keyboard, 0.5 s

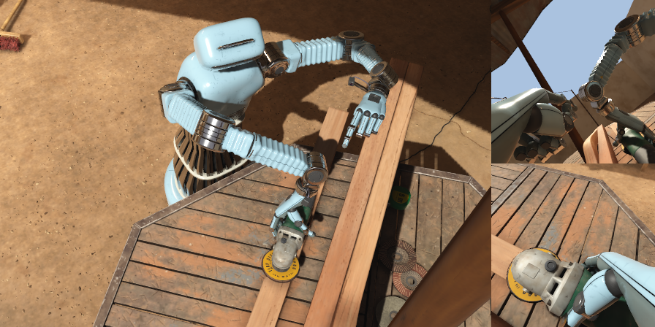R 171 1351 638, 51 67 -55, -73 67 13, 82, tips 16 38 128, 24 141 127, 6 133 128, -11 134 122, -28 141 104. L 338 1190 874, -25 79 -56, 31 62 72, 0, tips 35 -119 86, 32 -167 127, 6 -62 69, -9 -58 63, -22 -57 57. Camera 2201, 1 83 55, 100 -1 0

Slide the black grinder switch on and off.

R> a1 r4 x14
